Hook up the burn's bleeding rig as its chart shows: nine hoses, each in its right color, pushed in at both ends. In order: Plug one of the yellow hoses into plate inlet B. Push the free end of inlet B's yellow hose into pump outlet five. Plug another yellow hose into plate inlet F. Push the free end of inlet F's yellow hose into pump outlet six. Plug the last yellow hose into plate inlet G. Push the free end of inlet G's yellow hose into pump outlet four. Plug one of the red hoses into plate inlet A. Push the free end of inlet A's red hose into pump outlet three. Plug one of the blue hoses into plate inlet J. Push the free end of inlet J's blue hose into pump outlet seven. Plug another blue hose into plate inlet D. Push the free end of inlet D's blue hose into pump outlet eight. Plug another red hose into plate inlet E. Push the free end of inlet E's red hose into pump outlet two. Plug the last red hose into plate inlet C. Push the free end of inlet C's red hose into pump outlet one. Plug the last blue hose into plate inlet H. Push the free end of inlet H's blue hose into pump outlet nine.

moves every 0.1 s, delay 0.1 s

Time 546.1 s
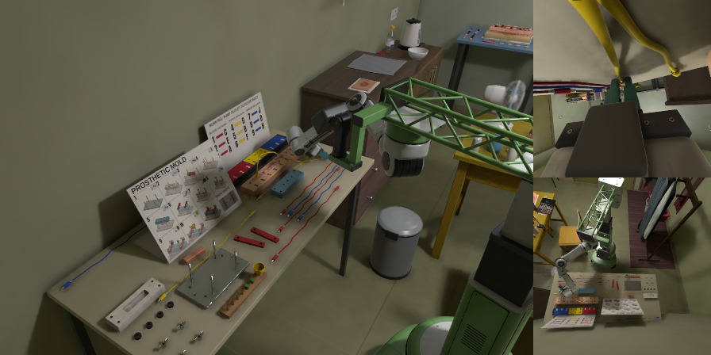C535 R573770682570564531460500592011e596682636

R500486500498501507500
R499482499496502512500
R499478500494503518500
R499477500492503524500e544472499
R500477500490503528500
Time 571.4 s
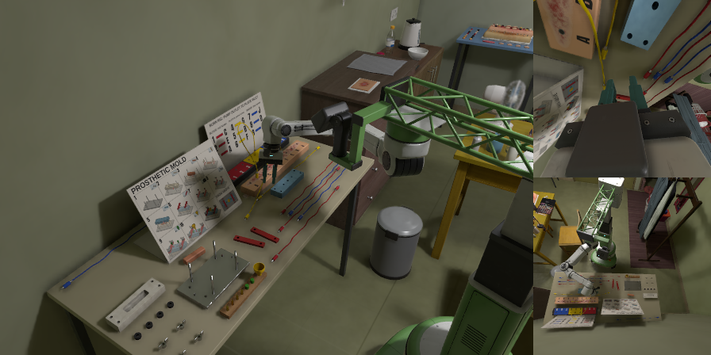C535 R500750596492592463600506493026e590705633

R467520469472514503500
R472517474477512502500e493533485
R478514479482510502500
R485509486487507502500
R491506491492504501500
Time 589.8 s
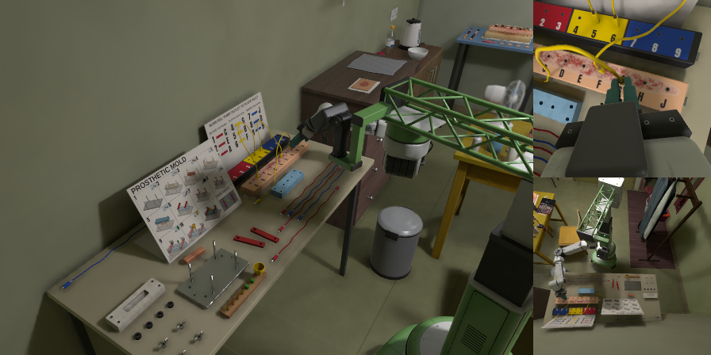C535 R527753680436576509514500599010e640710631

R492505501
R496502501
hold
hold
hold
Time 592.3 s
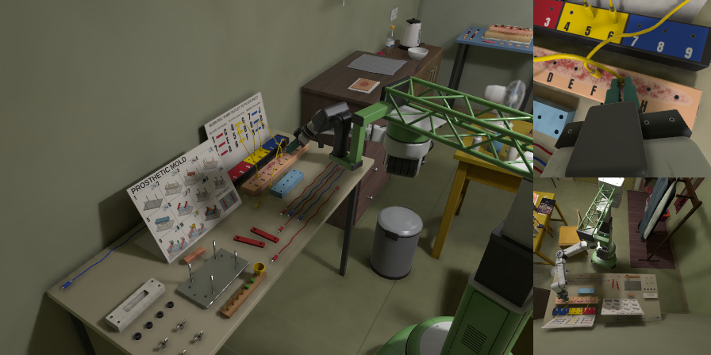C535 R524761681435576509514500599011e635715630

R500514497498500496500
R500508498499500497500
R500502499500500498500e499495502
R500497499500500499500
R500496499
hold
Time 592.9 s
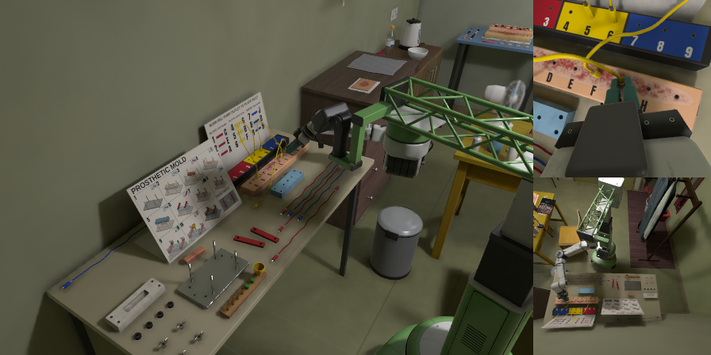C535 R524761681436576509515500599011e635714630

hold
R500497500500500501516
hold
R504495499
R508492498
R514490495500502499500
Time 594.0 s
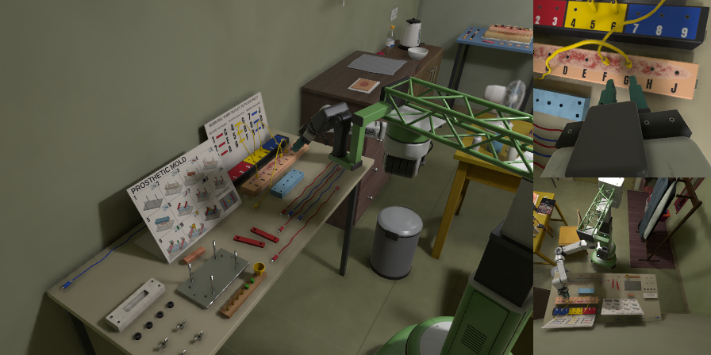C535 R532753673442581513528504596026e644710629

R495487453489527487500
R493487451489529487500e470480513
R492487450488530486500e461476514
R491487450487529486500e454476513
R488490451485528487500
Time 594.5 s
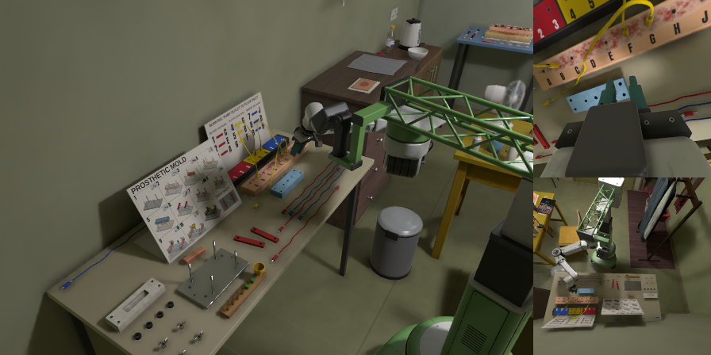C535 R531746651468593518568509573026e633700634

R485494453483527488500
R480500456481525491500
R476506459478524493500e463507499
R472511463475522496500
R468515466473520499500
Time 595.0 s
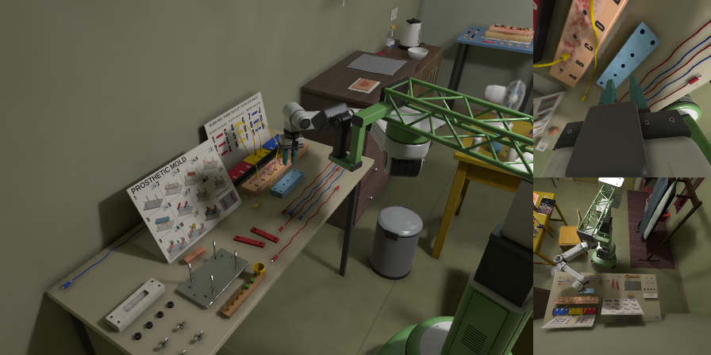C535 R522744624495600493597506523026e610697637

R466519468472520501500
R466520469472520502500
R467520470472519502500e489536488
R468519472474518502500
R473516477478516502500
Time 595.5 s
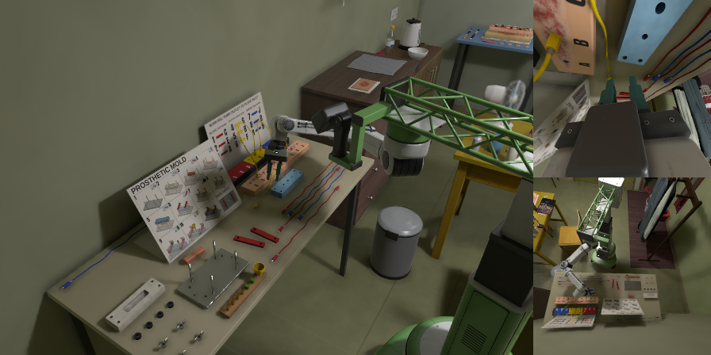C535 R504754606484584448598507481026e599715632

R479513481482513502500
R485509487488509502500
R490505492492506501500
R495502496
R499500499499501500500
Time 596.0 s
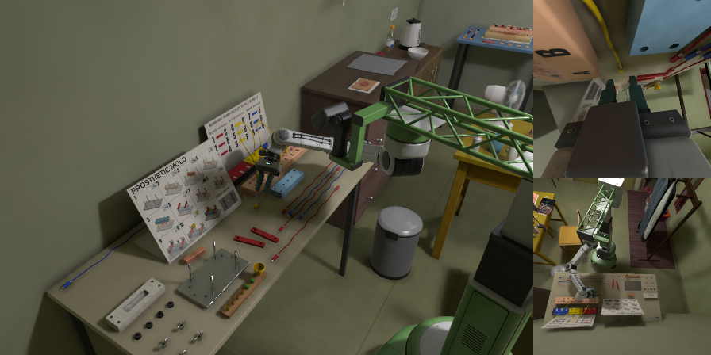C535 R493760597469565430591500460026e596728626

hold
hold
R499502496499500501492
R496505491498501501500
R493509485497501502500
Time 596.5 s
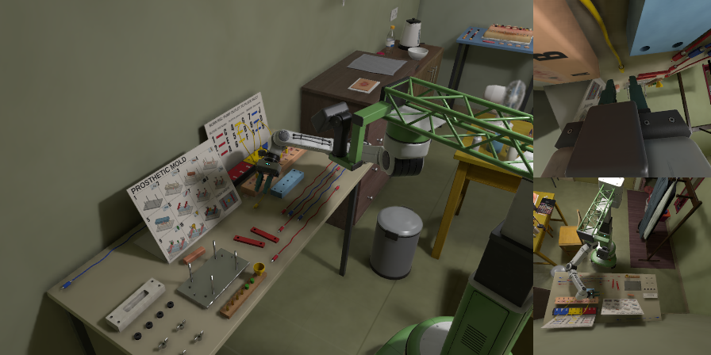C535 R493760596468563430591500459026e596729625

R491511480496501503500
R492513481496501502500e497512492
R493513485496501502500e497510493
R496510491
R498507497
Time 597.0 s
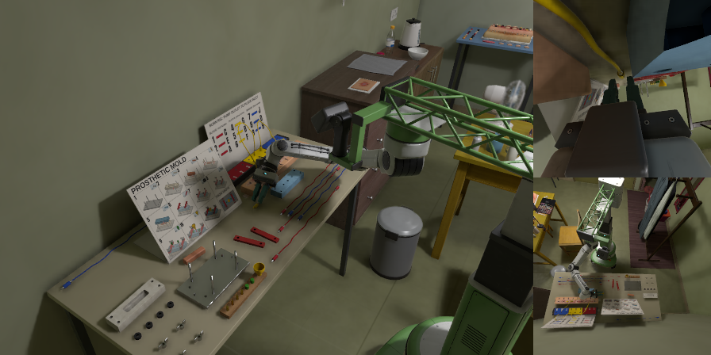C535 R488766588464557426590500457018e595735621

R495503502
R491501504
R493502503
R498504501
R500504501
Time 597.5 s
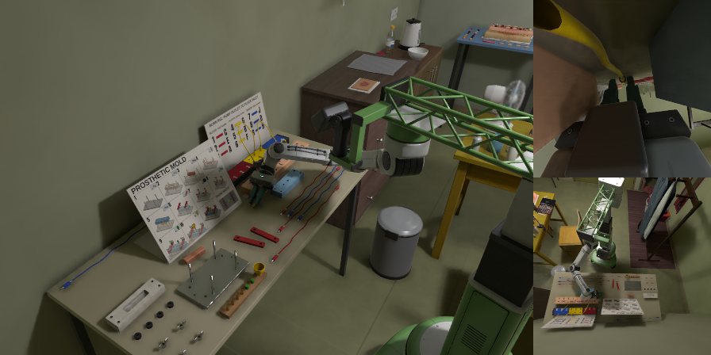C535 R485769588464557426590500457018e592736620

hold
R500503500499500499482
hold
hold
R501503500499499500500
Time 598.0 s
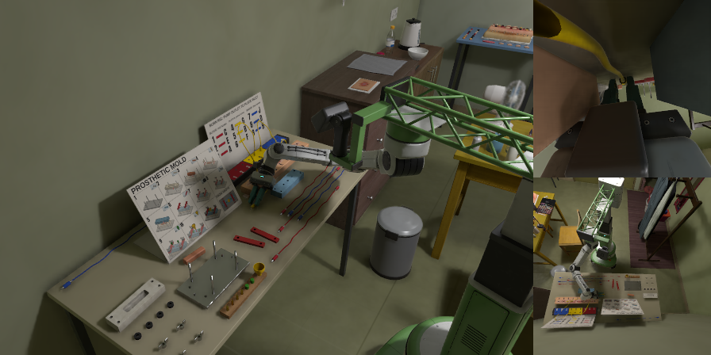C535 R485769588464557426590501456018e592736620

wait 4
R500500500500500500500
hold
hold
hold
R500500500500500500510
R500500500500500500507
R500501501
R500501501500499500500
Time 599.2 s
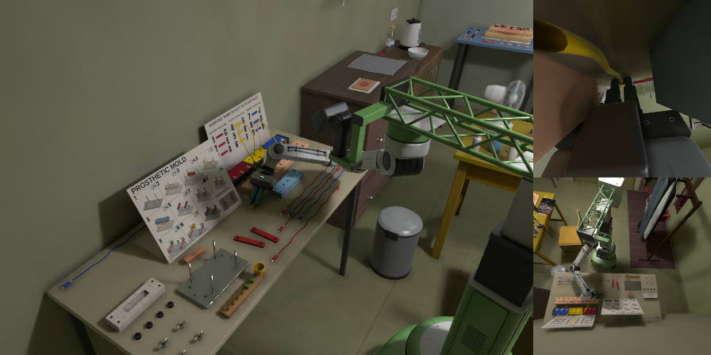C535 R485769588464557426590501456012e592736620

hold
R499501501
hold
R498501500
R498501498
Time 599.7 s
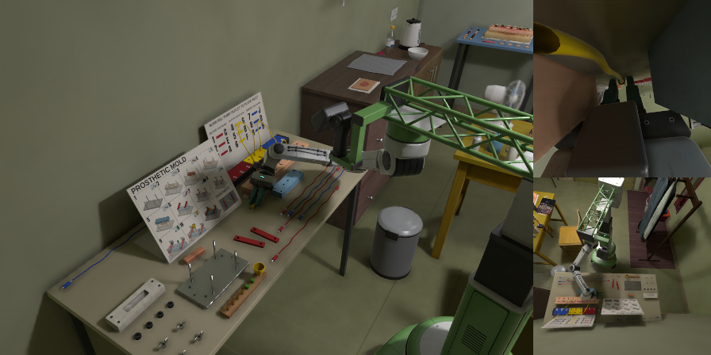C535 R486769588464556426590501457018e592736620

R497501497
R497501496500500500482
R497501496
hold
R498501497
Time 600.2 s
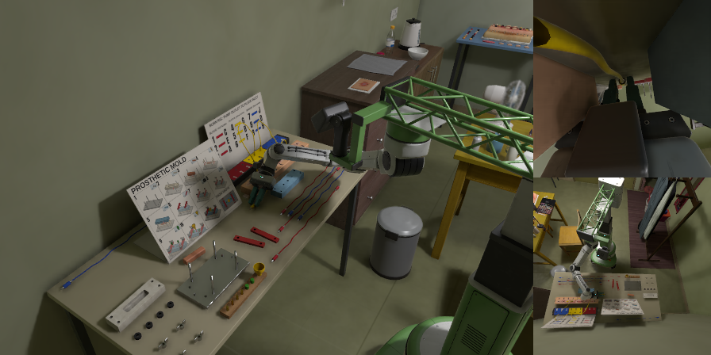C535 R485769587464557426590500456018e592737620

hold
hold
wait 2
R500497499501499500500
R500493499503499499500
R500486500507499498500
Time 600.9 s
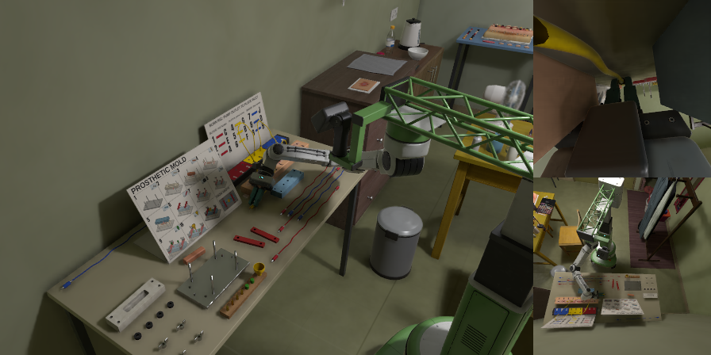C535 R485769587464557426590501457012e591736620

R500482501512498497500
R500479501518496495500
R500476501523496493500
R500475502528495491500e475448513
R499477501531494490500e468443508
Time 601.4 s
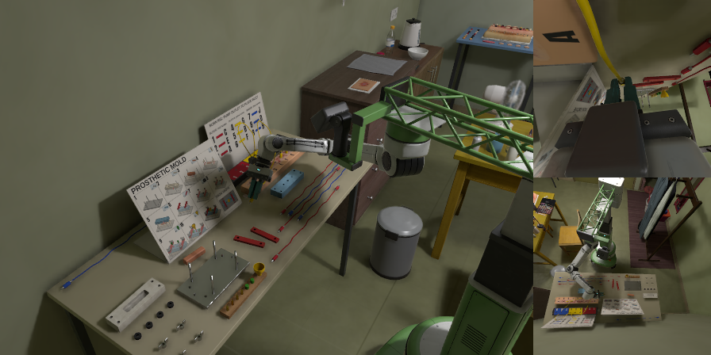C535 R485761587471574439592504461012e586723626

R499478500532494490500e464444501
R499479499532494491500e461447493
R499479498533494491500
R501480498532494491500
R506482501531492492500
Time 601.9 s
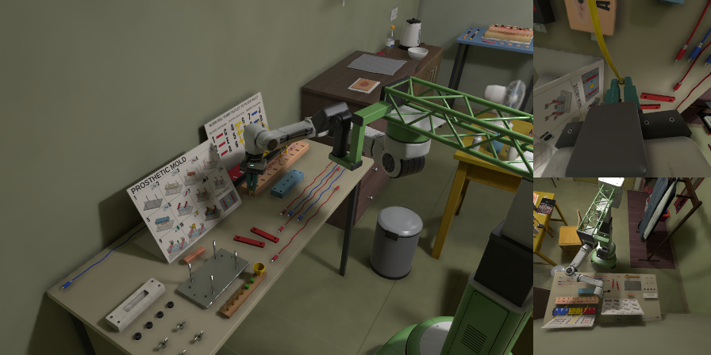C535 R485748587493600496597506476012e567693625

R512483506529489494500
R521485512526484496500e497469496
R529487518523480498500e513458504
R535489528519477500500e531462514
R537492536515474500500e549474524
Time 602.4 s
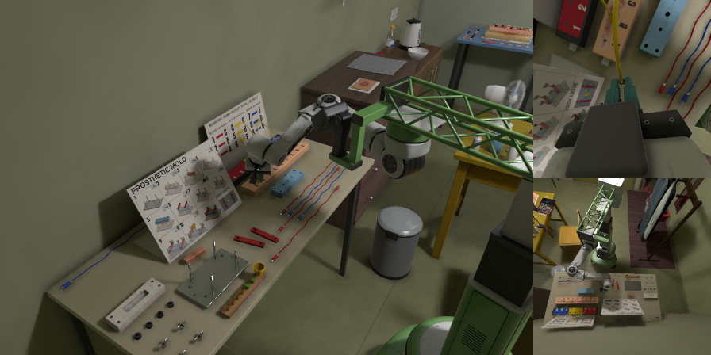C535 R493739592495589546600503504012e561674621

R532496545510473500500e563489529
R523498550507474501500e570500528
R511501556504476501500e569503522
R501503559502478500500e560503514
R491506558501482500500e542506508
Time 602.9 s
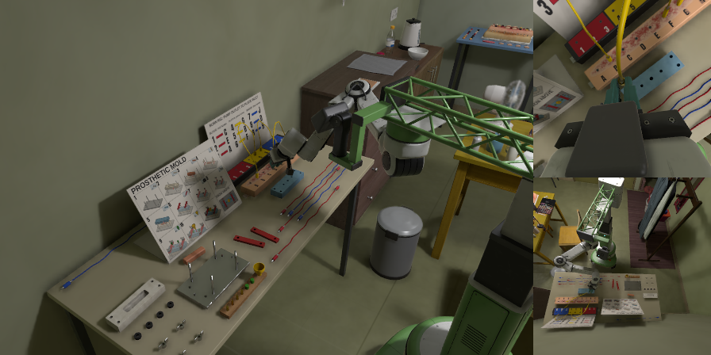C535 R507737617469579552586501550012e593668633

R483508555501486500500e522508504
R474510550501490500500e505511503
R469513546500494501500e489514501
R466514540e477514499
R466515535e472517498
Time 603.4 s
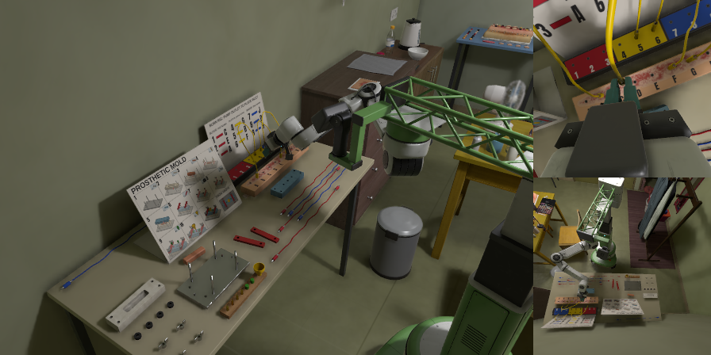C535 R497743646457579544572500570011e603672636

R468516531e471518497
R472517526e473517496
R478515519
R484513513
R489509508
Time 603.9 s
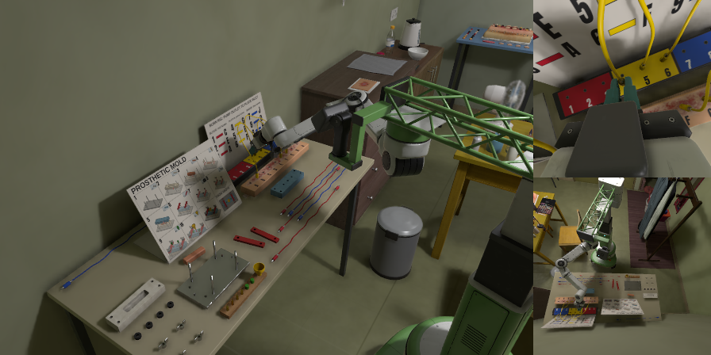C535 R483750661457579544571500570011e590680634

R494506504
R497502502
hold
hold
R500500499
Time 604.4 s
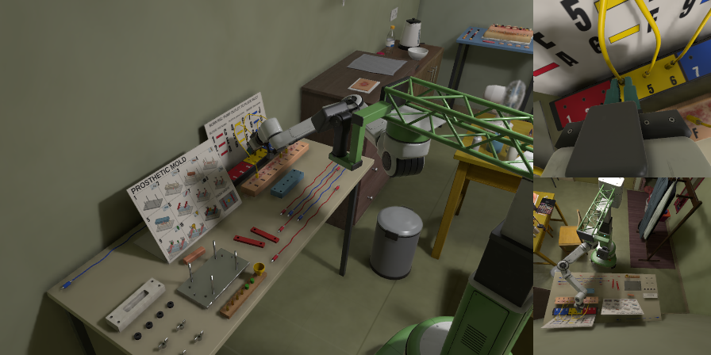C535 R479754665457579544572500570011e587683634

hold
hold
R500502500500500499500
R500505500
R500507499
R500508500
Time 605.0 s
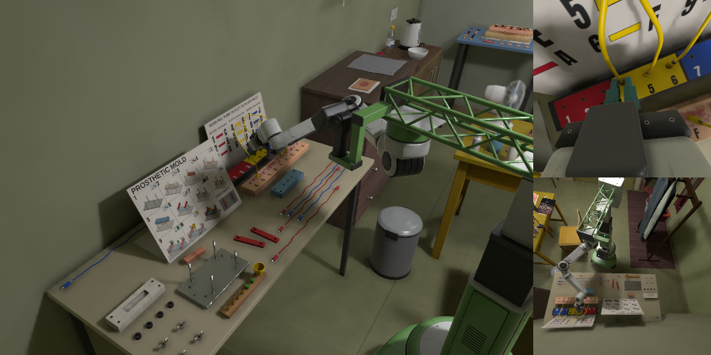C535 R479755665457579544572500570011e586684634

R500507500499500500500
R501505500
R501503499
hold
hold
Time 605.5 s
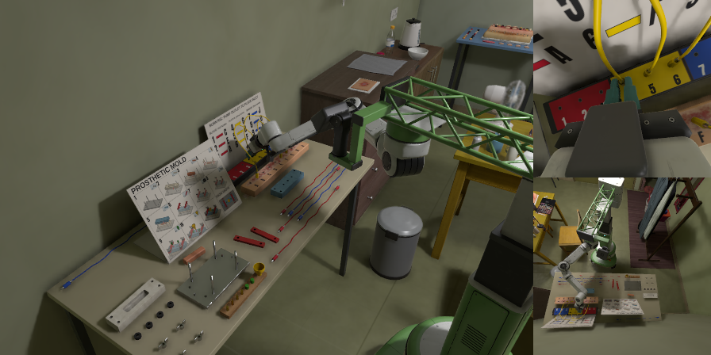C535 R479758665457579544572500570011e586686634

R501509499499500499500
R502515498498500498500e495502499
R503519498497500497500e493503499
R504522497496500496500
R504524497
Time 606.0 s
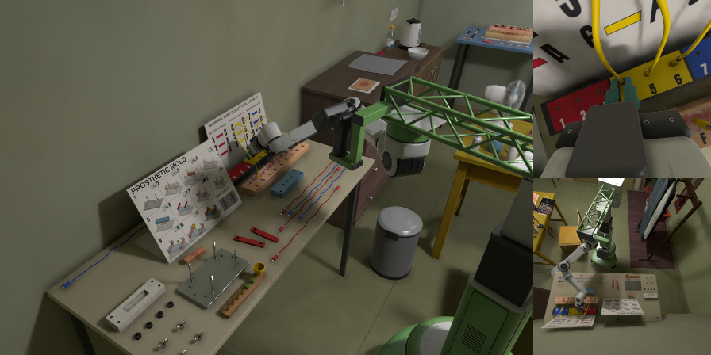C535 R479759665457579544572500570011e586686633

R503523498
R504522498
R503521498
R503515498497500497500
R502509499498500498500
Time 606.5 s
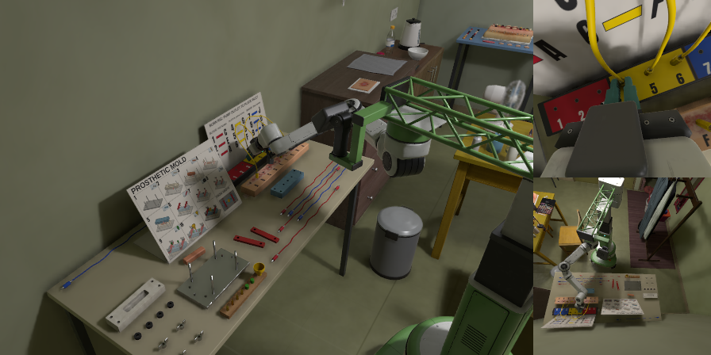C535 R479761665457579544572500570012e586688633

R501503499499500498500
R500497500499500499500
R499496500500500500500
hold
hold
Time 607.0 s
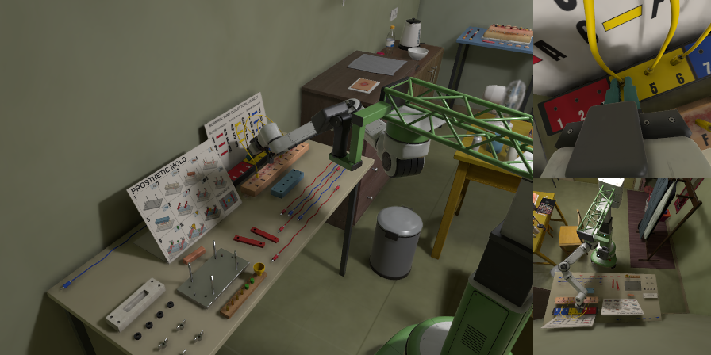C535 R479761665458580543572500570011e586688633

hold
R500497500501500501515
hold
R502495497
R506491493e507491502
R512483486500500500500
R518479482
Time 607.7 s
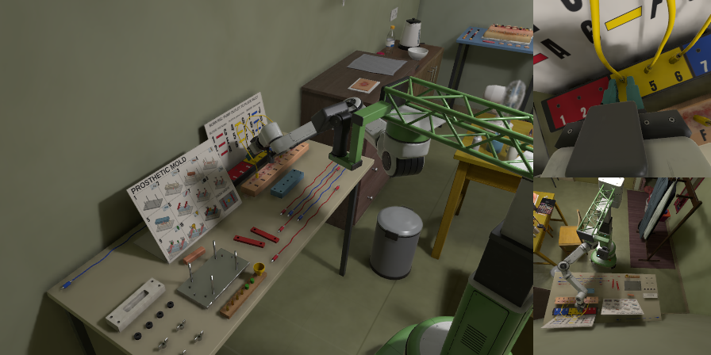C535 R481758663457579544572500570023e587686634

R522473478
R526465473e526470503
R530462469e528466501
R532462467e528467499
R533469465499501500500e527472498
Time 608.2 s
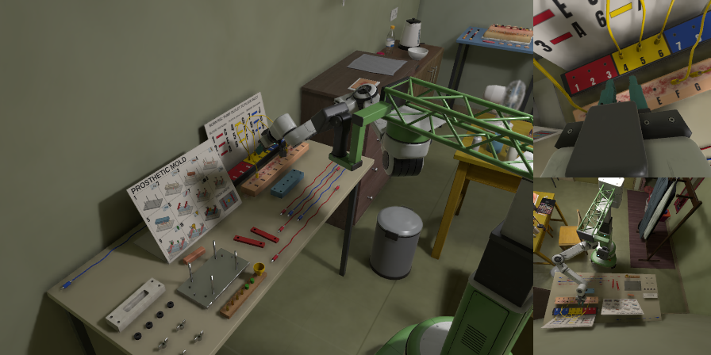C535 R494741649457579544572500570026e600673636

R533478463497503499500e523476497
R531489463494507497500e512481496
R527498463492511496500e502488497
R521508465488515495500e492495498
R515514467485519494500e484499499
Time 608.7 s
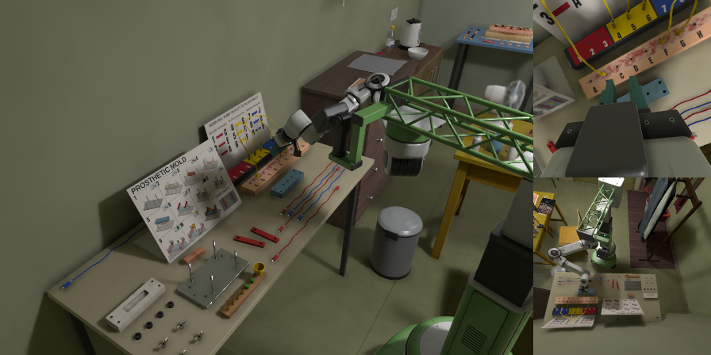C535 R510733629466584541580503560026e609661634

R510517469482523493500e478504499
R507517471480525492500e478509500
R506518473479525492500e482512501
R505518474479524494500e488516502
R505517474477522496500e498521504
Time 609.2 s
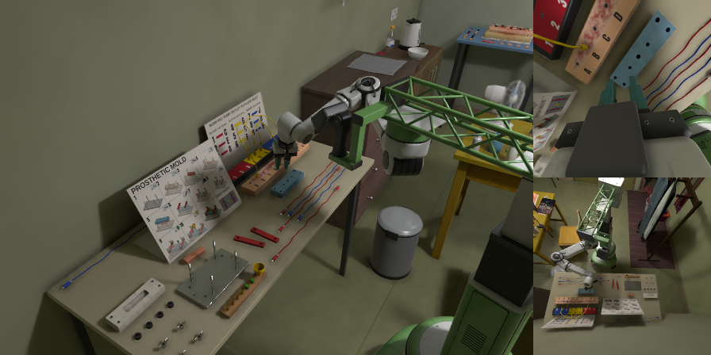C535 R515742613491598518598505518026e599664634

R506516475475520498500e508526506
R506516476474519501500e518531507
R506516477473517504500
R506516477472516507500
R506515478472515508500
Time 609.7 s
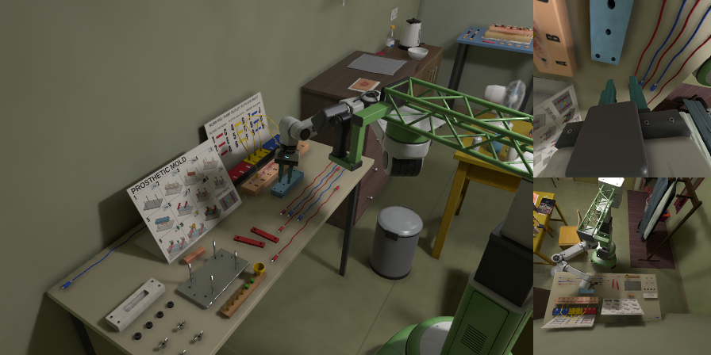C535 R518751600489596473598506480026e605680637

R506515479473515508500
R506514481475514507500
R506512484478512506500e531541490
R505510487482509505500
R503507491488506504500
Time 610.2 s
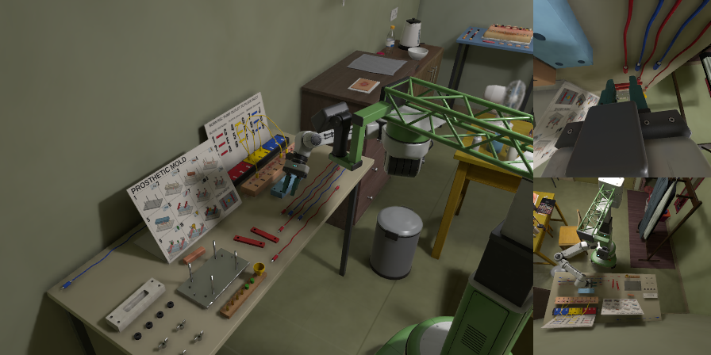C535 R521758590466572439588502453026e625706635

R502505494493504502500
R501502497496502501500
hold
hold
hold
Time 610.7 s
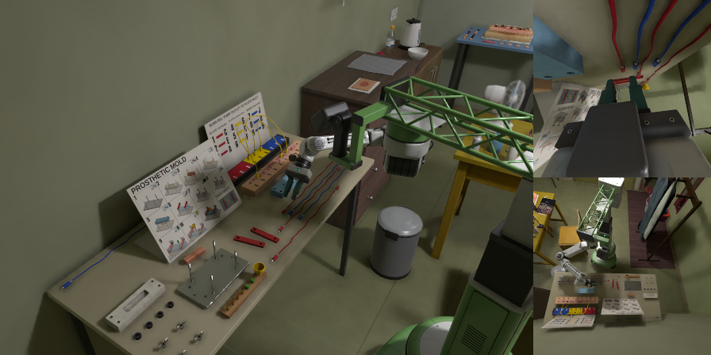C535 R522760588461564434586500449026e631714632

R498503495500501500496
R495506490
R492510484500502500500
R490514481501503500500
R490516482
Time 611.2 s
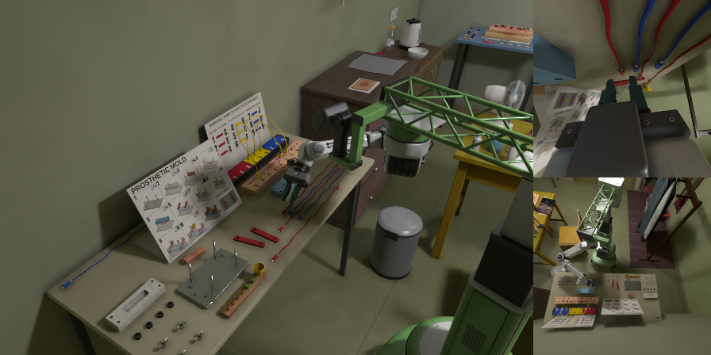C535 R519764582459564435585500447024e629715631

R493515487500502500500
R496511493
R498507497
hold
hold
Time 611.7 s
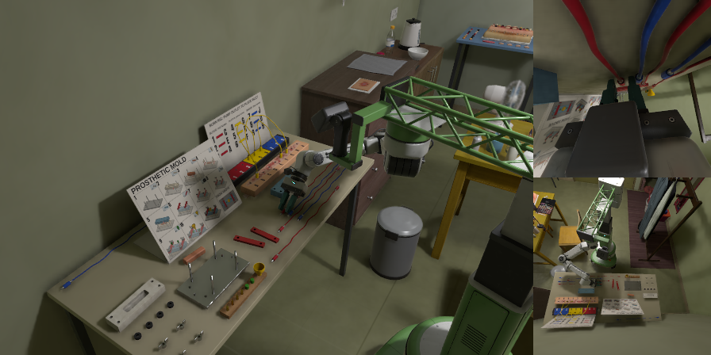C535 R516769578458564436583500445023e625720630

R500502500500500500477
hold
hold
hold
hold
hold
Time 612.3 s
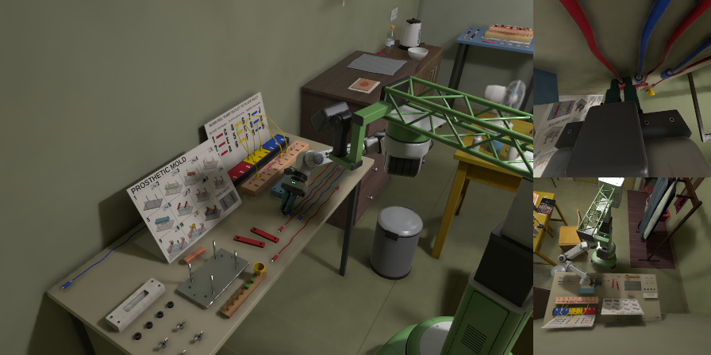C535 R517769577458564436583499445011e625720630

hold
hold
R499498501502499500500e497494503
R498494502503498500500e494489505
R496487505506495499500
R494483508509491498500
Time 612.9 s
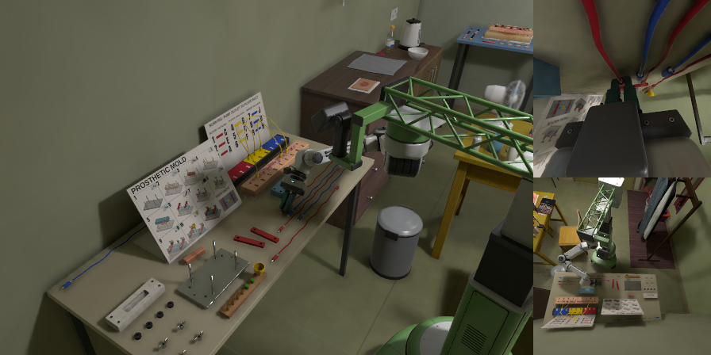C535 R516768578459566437585501447011e624718631

R491480512514487497500
R488477515518483497500
R485477518522480496500
R483478519524478495500
R483478519525477495500
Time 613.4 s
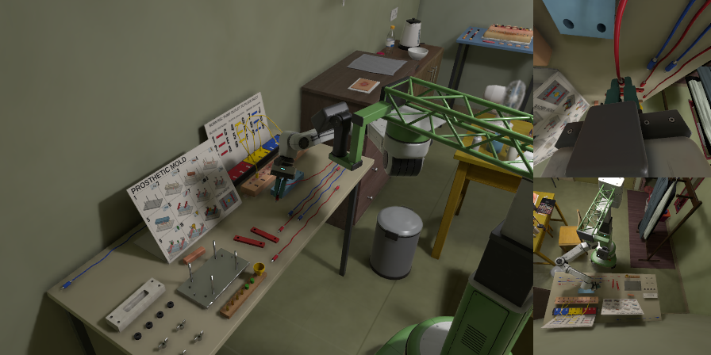C535 R511758585478584450595508471011e606699636

R484480518525476496500e452456491
R484483517525477498500e461460489
R485487517525477501500e471467489
R486491518524477505500
R487494517523478508500
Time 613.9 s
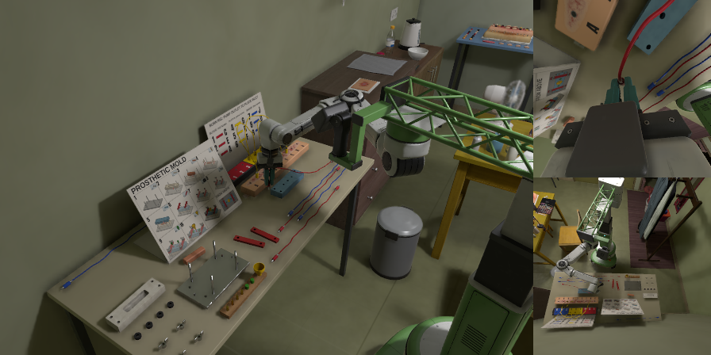C535 R501748596496600493597505523011e584677632

R488498517523478511500
R489501517522477513500
R490503517521476514500e512500504
R490503517520477514500e514504505
R488504517518480513500e514511506
